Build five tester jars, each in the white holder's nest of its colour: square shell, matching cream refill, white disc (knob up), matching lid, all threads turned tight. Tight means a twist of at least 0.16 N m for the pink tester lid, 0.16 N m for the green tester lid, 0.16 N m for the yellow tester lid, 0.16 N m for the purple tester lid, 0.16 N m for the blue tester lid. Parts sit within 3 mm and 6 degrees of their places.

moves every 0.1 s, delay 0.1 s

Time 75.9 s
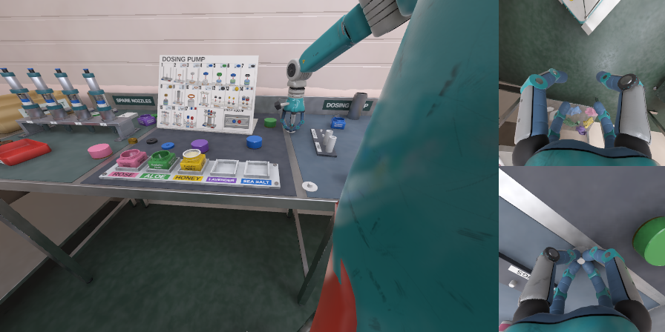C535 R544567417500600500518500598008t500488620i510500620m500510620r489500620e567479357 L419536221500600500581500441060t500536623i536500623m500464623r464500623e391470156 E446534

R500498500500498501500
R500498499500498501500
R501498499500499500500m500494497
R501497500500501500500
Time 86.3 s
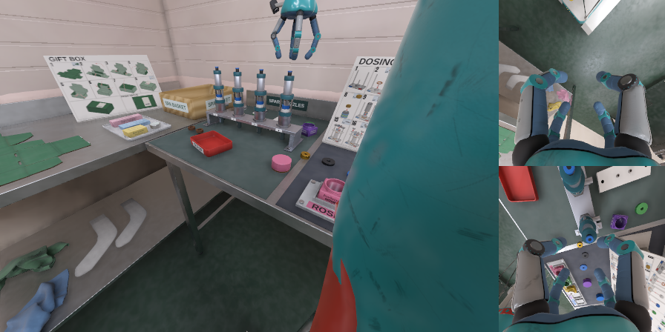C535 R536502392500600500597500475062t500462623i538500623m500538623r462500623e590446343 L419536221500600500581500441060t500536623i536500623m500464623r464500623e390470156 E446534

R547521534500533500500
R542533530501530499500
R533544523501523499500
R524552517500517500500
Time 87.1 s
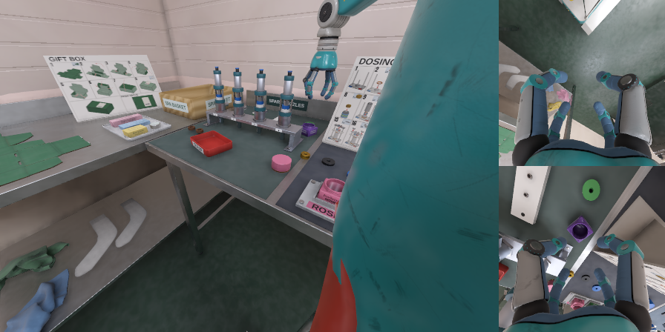C535 R562538410500600500563500422062t500462623i538500623m500538623r462500623e584455349 L419536221500600500581500441060t500536623i536500623m500464623r464500623e390470156 E446534

R500522500
R501510499
R500503499
hold
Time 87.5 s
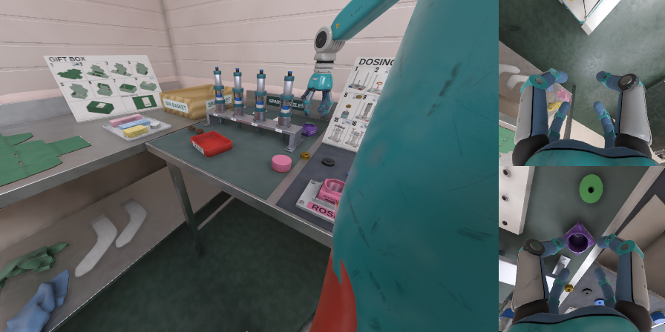C535 R562547410500600500562500422062t500462623i538500623m500538623r462500623e582458351 L419536221500600500581500441060t500536623i536500623m500464623r464500623e390471156 E446534

hold
hold
R497511501500505500500
R493524501500509500500
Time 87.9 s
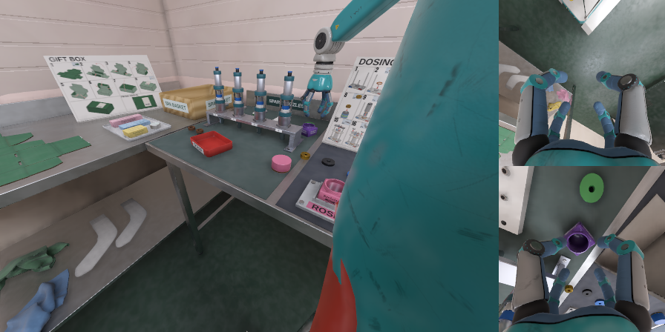C535 R562548410500600500562500422062t500462623i538500623m500538623r462500623e582458351 L419536221500600500581500441060t500536623i536500623m500464623r464500623e391471156 E446534

R494531501500507500500
R498530500500504500500
R501524499
R501516499
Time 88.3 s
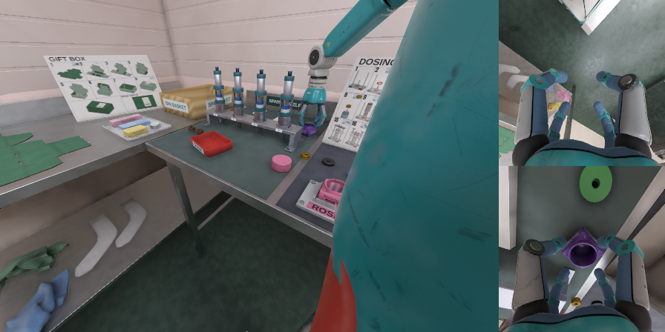C535 R559561411500600500554500416062t500462623i538500623m500538623r462500623e577466354 L419536221500600500581500441060t500536623i536500623m500464623r464500623e391471156 E446534

R500508500
hold
hold
hold
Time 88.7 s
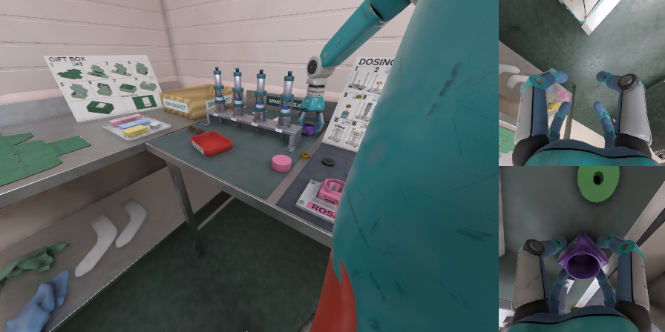C535 R559564411500600500554500416062t500462623i538500623m500538623r462500623e576468355 L419536221500600500581500441060t500536623i536500623m500464623r464500623e391471156 E446534

R501498500500499500500t500504500i495500500m500495500r505500500
R501499500500498500500
R501499500t500504500i495500500m500495500r505500500
R501499500500499500500t500504500i495500500m500495500r505500500
R500497500500500500500t500504500i495500500m500495500r505500500
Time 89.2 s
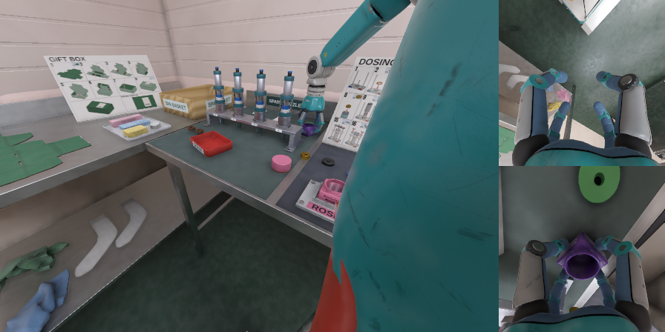C535 R560564411500600500556500417054t500466623i533500623m500534623r466500623e576468355 L419536221500600500581500441060t500536623i536500623m500464623r464500623e391470156 E446534

R500496500500502500500t500504500i499500500m500499500r501500500
R500490500t500502499i494500498m500495498r505500498
R501482499t500506498i488500496m500488496r512500496
R501469497t500511496i482500493m500482494r518500494
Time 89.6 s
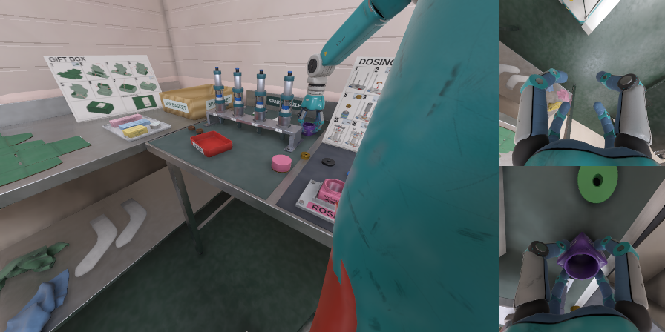C535 R560563411500600500554500416050t500469623i532500624m500532623r468500623e576467355 L419536221500600500581500441060t500536623i536500623m500464623r464500623e391471156 E446534

R501459491
R500457473
R499462453
R497472440i483500495
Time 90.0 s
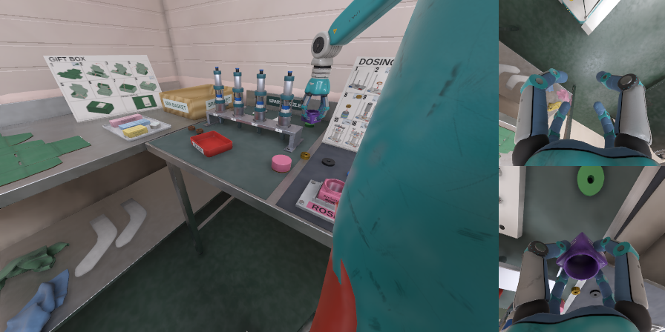C535 R560546403500600500554500416048t500469622i530500623m500531623r469500623e589452346 L419536221500600500581500441060t500536623i536500623m500464623r464500623e391470156 E446534

R493483436
R487490434e524484473
R481494435e519490478
R472496438
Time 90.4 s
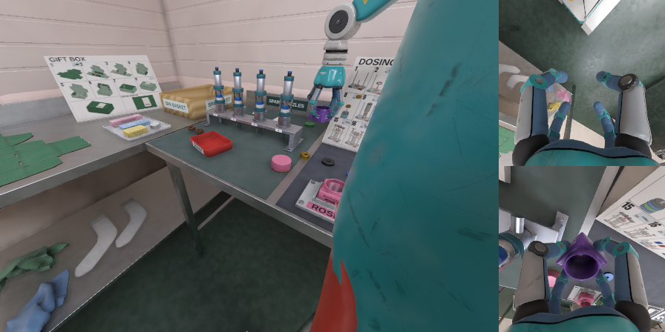C535 R557540380500600500554500416048t500469622i531500623m500531623r469500623e598445336 L419536221500600500581500441060t500536623i536500623m500464623r464500623e390470156 E446534

R464497444
R453498454
R444497466
R437497479
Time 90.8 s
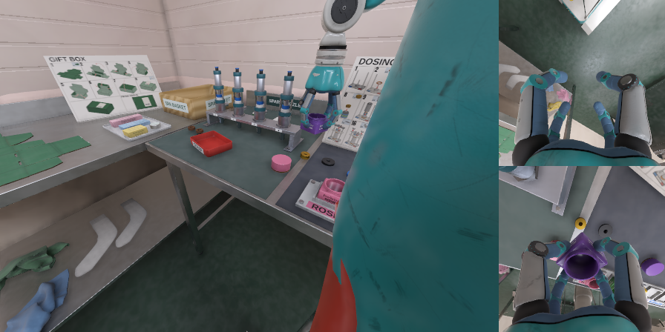C535 R541538356500600500555500416048t500469622i531500623m500531623r469500623e598444336 L419536221500600500581500441060t500536623i536500623m500464623r464500623e390470156 E446534

R434497489
R433496500500501501500
R435496509e446519528
R436496515e443515522
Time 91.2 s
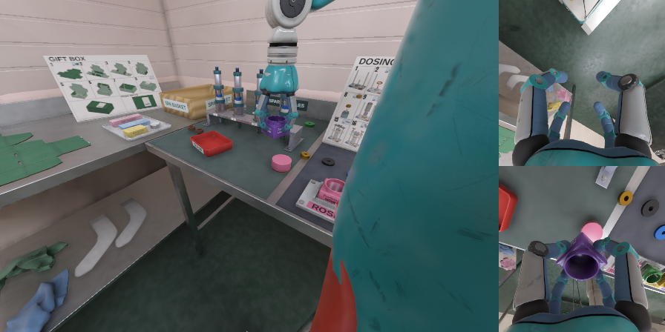C535 R510537351500600500554500416048t500469622i531500623m500531623r469500623e573455354 L419536221500600500581500441060t500536623i536500623m500464623r464500623e391470156 E446534

R439496519
R448496519
R461497515
R479497508
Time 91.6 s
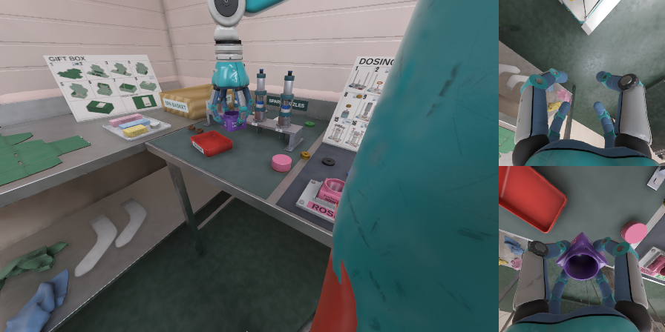C535 R486536359500600500554500416048t500469622i531500623m500531623r469500623e553460359 L419536221500600500581500441060t500536623i536500623m500464623r464500623e391470156 E446534

R494498502
hold
hold
hold
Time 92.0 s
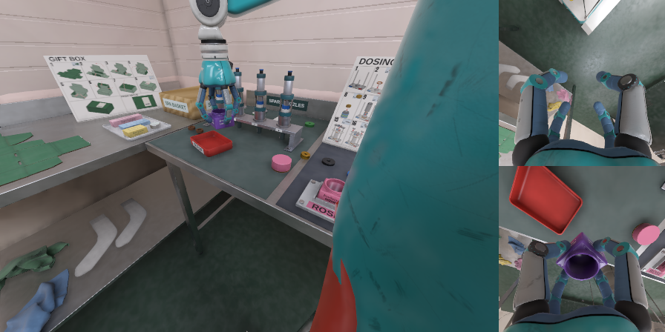C535 R482536360500600500554500416048t500469622i531500623m500531623r469500623e551461359 L419536221500600500581500441060t500536623i536500623m500464623r464500623e390470156 E446534

hold
hold
R502499500
hold
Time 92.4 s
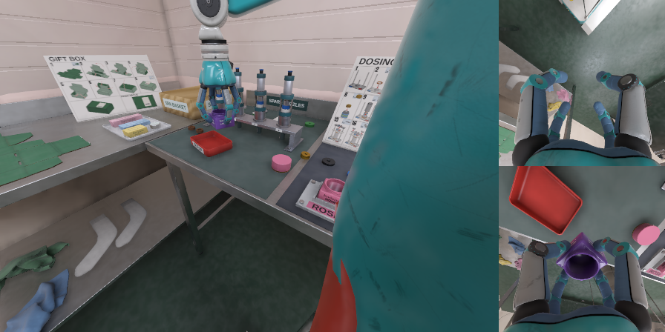C535 R482536360500600500554500416048t500469622i531500623m500531623r469500623e552461359 L419536221500600500581500441060t500536623i536500623m500464623r464500623e391470156 E446534

hold
hold
B498500498
B491500491
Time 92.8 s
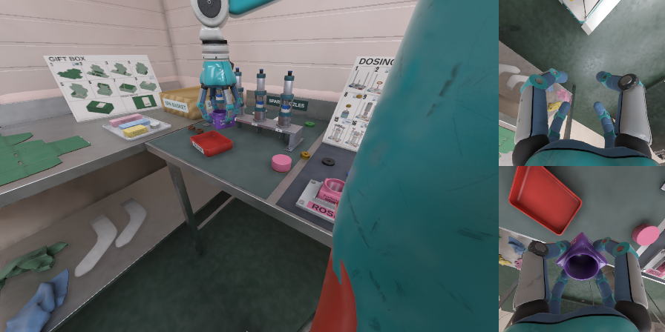C535 R483536360500600500554500416048t500469622i531500623m500531623r469500623e552461359 L419536221500600500581500441060t500536623i536500623m500464623r464500623e391470156 E446534

R501498499 B481500479
R504497498 B471500469
B462500459
L502498500 B455499448
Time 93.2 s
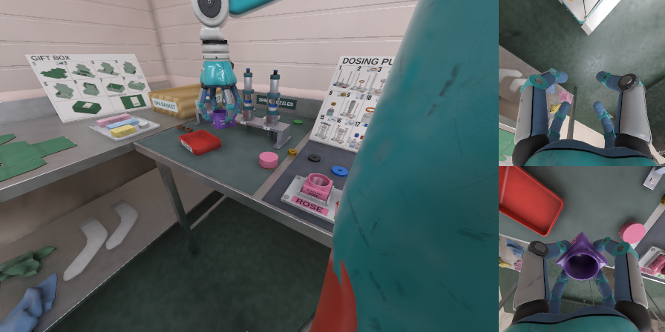C535 R483536360500600500554500416048t500469622i531500623m500531623r469500623e556461357 L419536221500600500581500441060t500536623i536500623m500464623r464500623e392470156 E446534

R501498500 B447499438
B440499426
R503498499 B435499416
R503497498 B433499409
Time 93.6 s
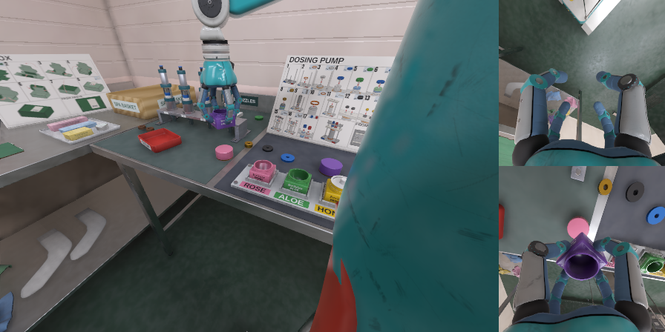C535 R483536360500600500554500416048t500469622i531500623m500531623r469500623e553461359 L419536221500600500581500441060t500536623i536500623m500464623r464500623e391470156 E446534

B432499401
L499500502 B432500397
R501499499 B433499397
L500499499 B437497403
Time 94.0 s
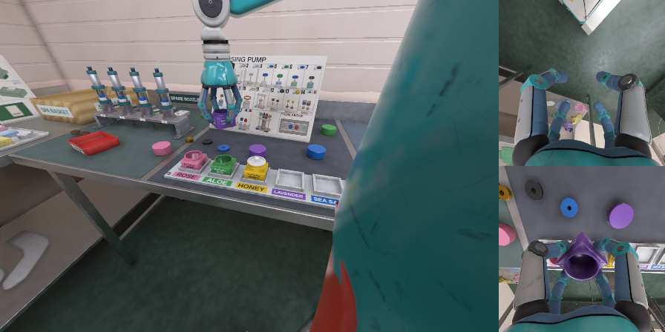C535 R483536360500600500554500416048t500469622i531500623m500531623r469500623e559461356 L419536222500600500581500441060t500536623i536500623m500464623r464500623e391471158 E446534

R499499500 B442496408
B449496412
B455496418
L500499499 B463495428
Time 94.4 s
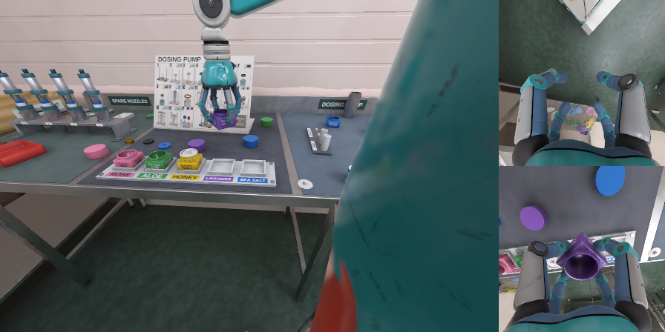C535 R483536360500600500554500416048t500469622i531500623m500531623r469500623e556461357 L418536222500600500581500441060t500536623i536500623m500464623r464500623e391471157 E446534

R498499500 B471494437
R498499500 B481493447
L499499500 B491493460
R498500501
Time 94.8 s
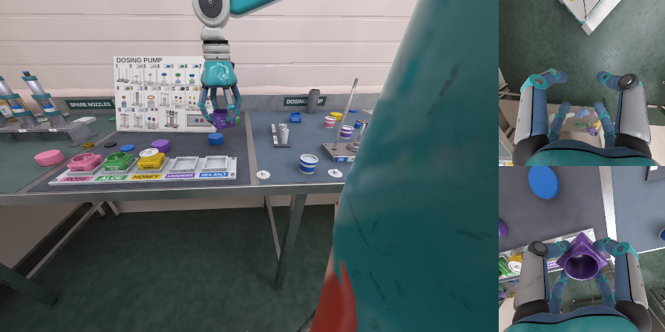C535 R483536360500600500554500416048t500469622i531500623m500531623r469500623e553461359 L419536221500600500581500442060t500536623i536500623m500464623r464500623e389471158 E446534

hold
R498498499 L499499498
hold
hold
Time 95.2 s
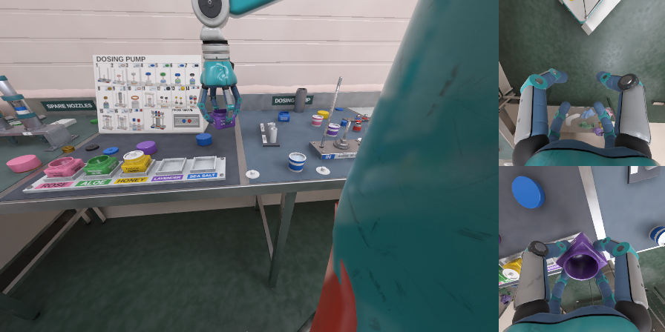C535 R483536360500600500554500416048t500469622i531500623m500531623r469500623e552461359 L419536221500600500581500441060t500536623i536500623m500464623r464500623e391470156 E446534

hold
hold
hold
hold
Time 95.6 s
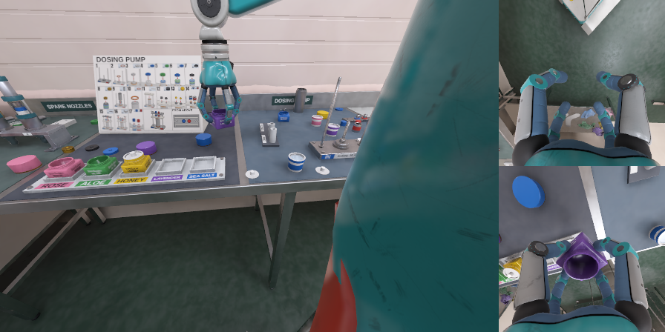C535 R483536360500600500554500416048t500469622i531500623m500531623r469500623e552461359 L418536221500600500581500441060t500536623i536500623m500464623r464500623e391470156 E446534

R489493495500490500500 B500500500
R475490490500478500500
R461496485500466500500
R452507482500458500500
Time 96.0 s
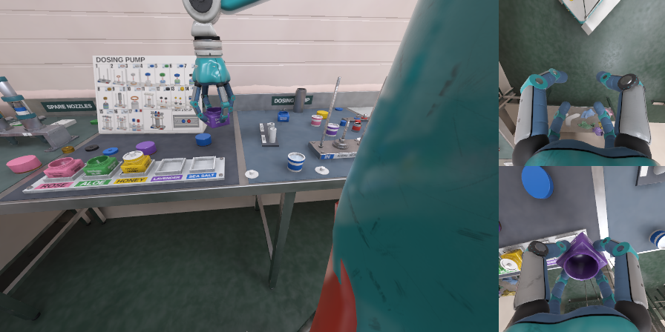C535 R476534358500600500571500430048t500469622i531500623m500531623r469500623e543462359 L418536221500600500581500441060t500536623i536500623m500464623r464500623e390470156 E446534

R449516481500455500500
R450521482500456500500
R456526483501460500500
R465530486501467501500
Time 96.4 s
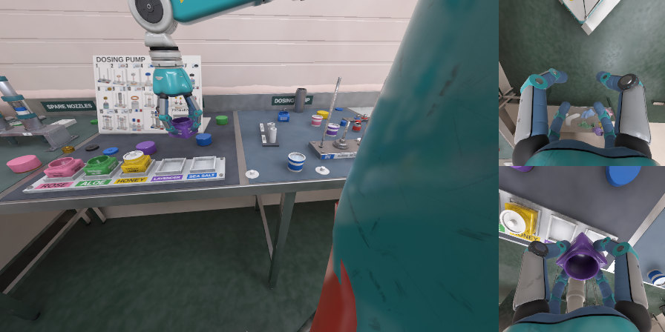C535 R454542350500600500599500487048t500469622i531500623m500531623r469500623e521471355 L419536221500600500581500441060t500536623i536500623m500464623r464500623e391470156 E446534

R480528491500480501500
R493522497
R500513499
R501505500
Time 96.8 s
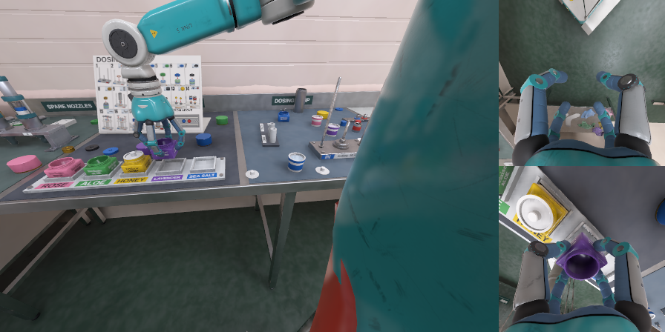C535 R446553347500600500599500511048t500469622i531500623m500531623r469500623e515477352 L419536221500600500581500441060t500536623i536500623m500464623r464500623e391470156 E446534

hold
hold
hold
hold
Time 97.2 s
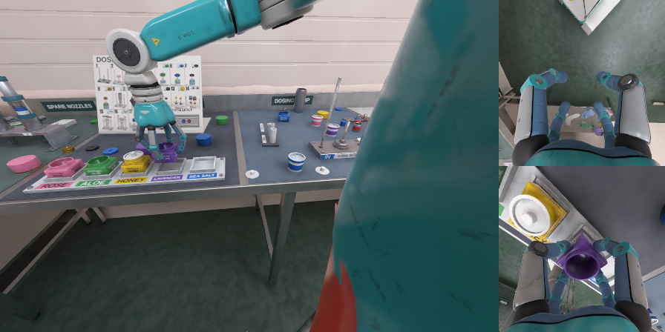C535 R446555347500600500599500511048t500469622i531500623m500531623r469500623e515478352 L418536221500600500581500441060t500536623i536500623m500464623r464500623e391470156 E446534

hold
R501497499
hold
hold
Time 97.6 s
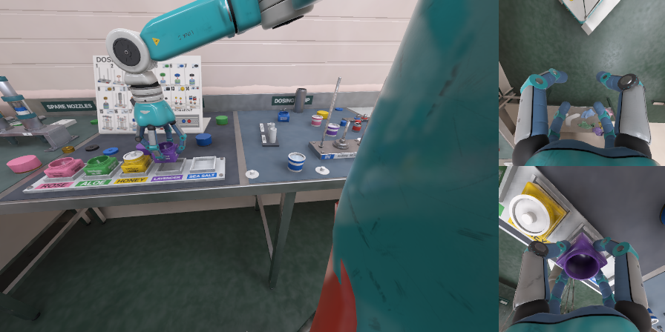C535 R446554347500600500599500511048t500469622i531500623m500531623r469500623e515478352 L418536221500600500581500441060t500536623i536500623m500464623r464500623e391470156 E446534

hold
R501501499500498500500
R502504499500497500500
R503506499
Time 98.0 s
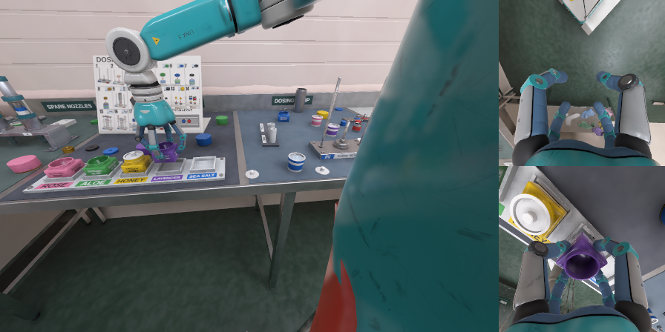C535 R446555347500600500599500513048t500469622i531500623m500531623r469500623e515478352 L418536221500600500581500441060t500536623i536500623m500464623r464500623e391470156 E446534

R502506499
R501506499
R501506499
R501507500
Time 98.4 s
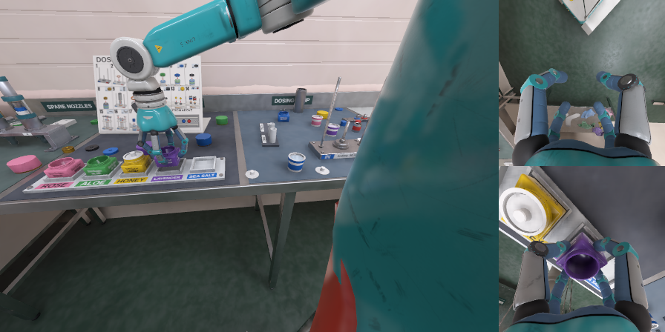C535 R447558347500600500599500513048t500469622i531500623m500531623r469500623e515480351 L418536221500600500581500441060t500536623i536500623m500464623r464500623e391470156 E446534

R501507500
R501506500
R501504499
hold
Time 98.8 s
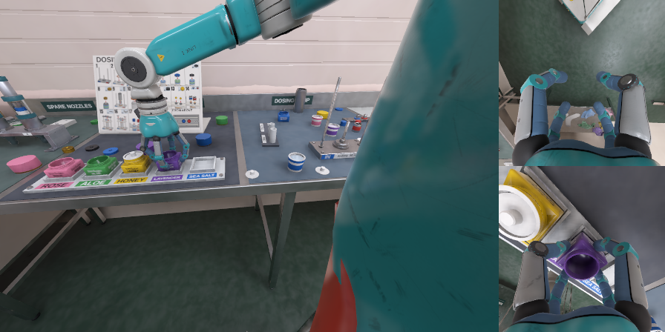C535 R447561347500600500599500513048t500469622i531500623m500531623r469500623e515482351 L418536221500600500581500441060t500536623i536500623m500464623r464500623e391470156 E446534

hold
hold
R500499500500499500500t500505499i491500498m500492498r508500498
Rt500501500i499500500m500499500r501500500
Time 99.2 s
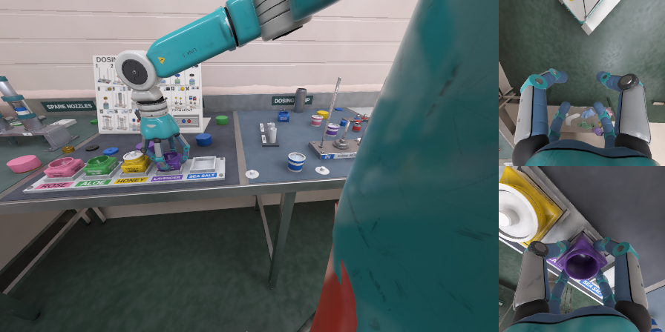C535 R447562347500600500599500514048t500469622i531500623m500531623r469500623e515482351 L418536221500600500581500441060t500536623i536500623m500464623r464500623e391470156 E446534

R501499499500499500500t500499500i501500500m500501500r499500500
R501497499500499500500t500497500i503500500m500502500r498500500
R501494500500500500500t500496500i503500500m500503500r497500500
R501487500500502500500
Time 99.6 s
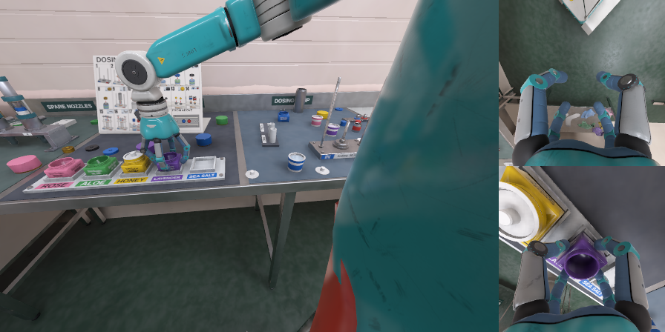C535 R447562346500600500599500515052t500467623i533500623m500533623r467500623e515482351 L418536221500600500581500441060t500536623i536500623m500464623r464500623e391470156 E446534

R505476502t500499500i503500500m500503500r497500500
R512468507t500499500e515478509
R529470519
R547479529
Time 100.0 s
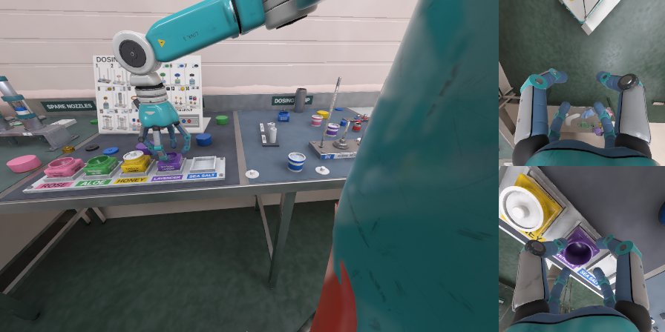C535 R450551349500600500599500514058t500464623i536500623m500536623r464500623e522474355 L419536221500600500581500441060t500536623i536500623m500464623r464500623e391470156 E446534

R557485535500500500500
R559489535
R559491534
R559493532t500499500
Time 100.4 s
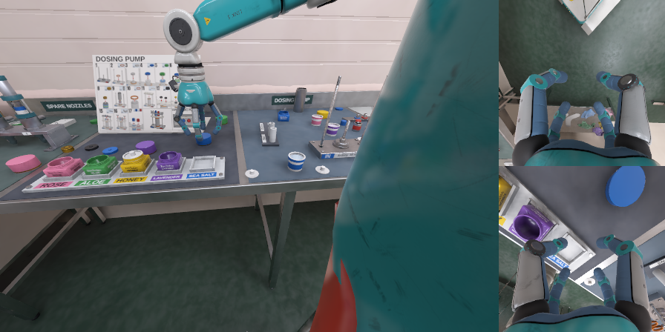C535 R474546364500600500599500513059t500464623i536500623m500536623r464500623e545467360 L418535221500600500581500441060t500536623i536500623m500464623r464500623e391470156 E446534

R561494532
R562494531e548483493
R562493529
R561493528
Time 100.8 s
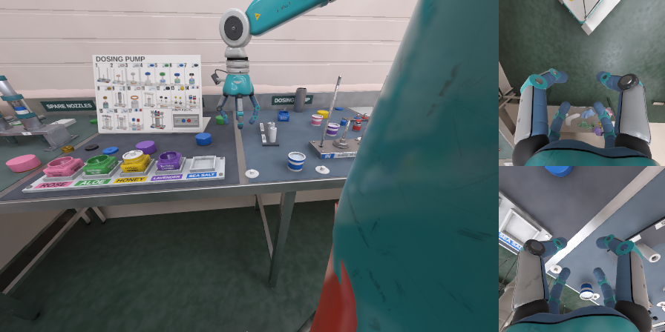C535 R500543378499600500599501513060t500463623i536500623m500536623r464500623e566461357 L418535221500600500581500441060t500536623i536500623m500464623r464500623e390470156 E446534

R562494527
R563494526
R564494524
R565493523
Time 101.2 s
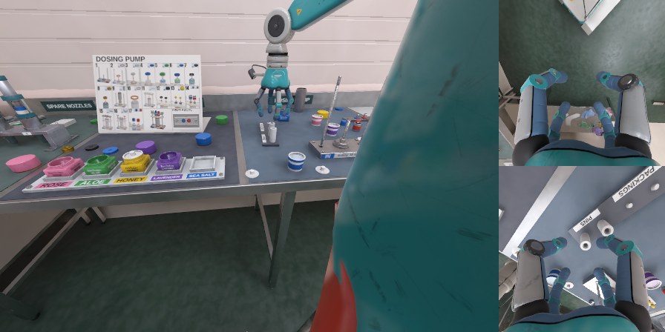C535 R526541389499600500599501513060t500463623i536500623m500536623r464500623e582455351 L418535221500600500581500441060t500536623i536500623m500464623r464500623e390470156 E446534

R565494522
R564494521
R564494519
R565494518
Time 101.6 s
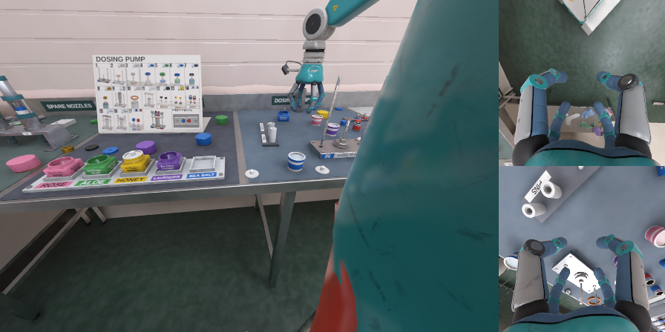C535 R554539399499600500599501513060t500463623i536500623m500536623r464500623e590451345 L418535221500600500581500441060t500536623i536500623m500464623r464500623e390470156 E446534

R566497517
R563502515
R547512511
R526520506
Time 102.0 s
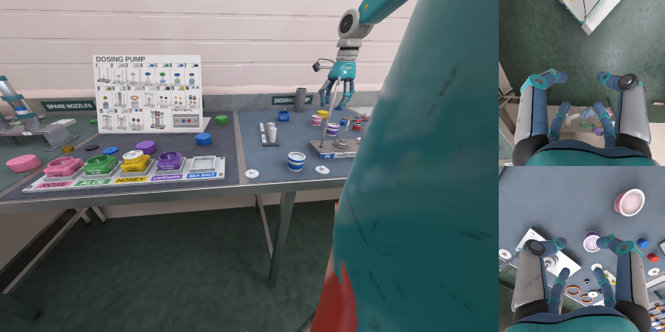C535 R581539406499600500599501513060t500463623i536500623m500536623r464500623e591451344 L418535221500600500581500441060t500536623i536500623m500464623r464500623e390470156 E446534

R511517502500499499500
R503509500
R500503500
hold
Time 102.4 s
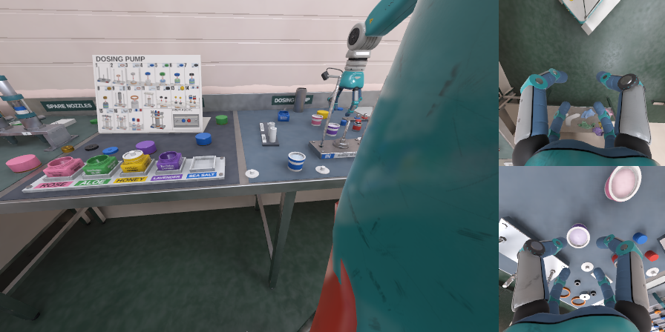C535 R586546407500600500599500514060t500463623i536500623m500536623r464500623e590454346 L418535221500600500581500441060t500536623i536500623m500464623r464500623e390470156 E446534

hold
hold
hold
hold
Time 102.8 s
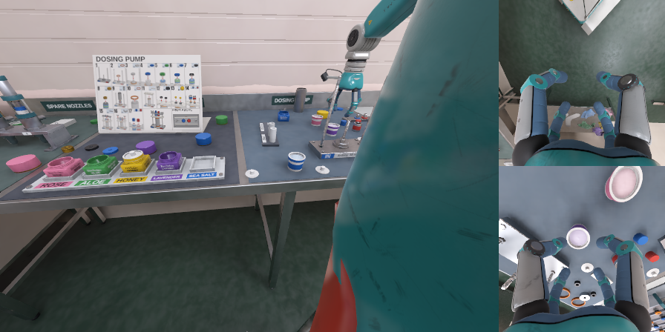C535 R586546407500600500599500514060t500463623i536500623m500536623r464500623e590454346 L418535221500600500581500441060t500536623i536500623m500464623r464500623e390470156 E446534

hold
R500499499
hold
hold
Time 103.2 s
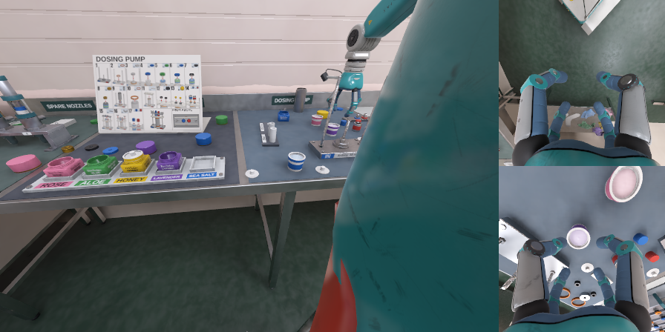C535 R585546407500600500599500514060t500463623i536500623m500536623r464500623e590454346 L418535221500600500581500441060t500536623i536500623m500464623r464500623e390470156 E446534

hold
R495508500t500501500i497500499m500497500r503500500
R490517501t500505499i491500498m500491498r508500498
R492522501t500501500i497500500m500498500r502500500
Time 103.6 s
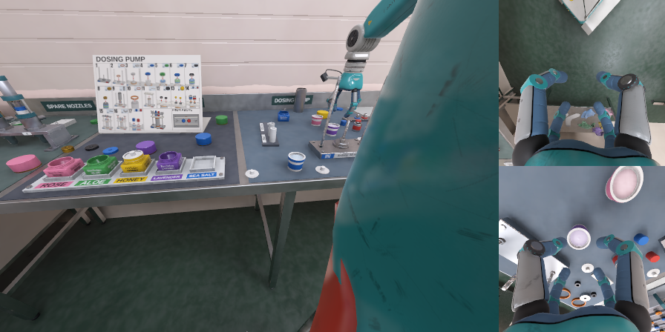C535 R584548407500600500599500514058t500464623i535500623m500535623r465500623e589456347 L418535221500600500581500441060t500536623i536500623m500464623r464500623e390470156 E446534

R496522500t500506499i492500498m500492498r508500498
R498519499t500500501i503500501m500503501r497500501e492510507
R500514500
R500508500
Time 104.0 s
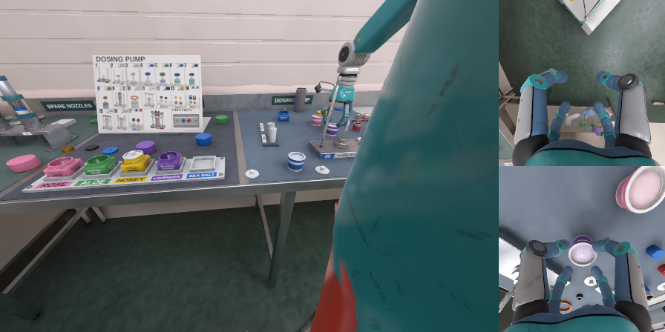C535 R582558407500600500599500514050t500467623i531500622m500531622r469500622e586461350 L418536221500600500581500441060t500536623i536500623m500464623r464500623e390470156 E446534

Rt500499500
hold
hold
Rt500505500i495500500m500495500r505500500
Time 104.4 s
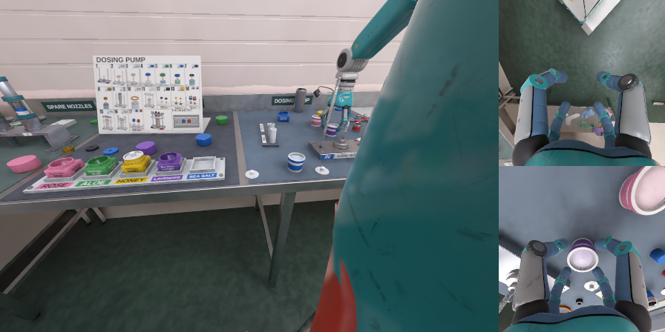C535 R582560407500600500599500514055t500466623i534500623m500534623r466500623e586462350 L418536221500600500581500441060t500536623i536500623m500464623r464500623e390470156 E446534

R501499500500499500500
R501498500500498500500t500505500i495500500m500495500r505500500
Rt500505500i495500500m500495500r505500500
R500498500500500500500t500505500i495500500m500495500r505500500
